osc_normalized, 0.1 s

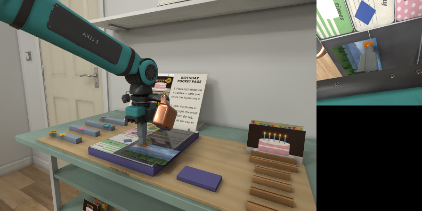R 553 -258 56, 0 0 -100, 96 -28 0, 0. Camera -8 -464 288, 95 26 -19, 26 -97 0

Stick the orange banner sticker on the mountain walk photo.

[0.000, -0.001, -0.012, 0.000, 0.000, 0.000, 1.00]
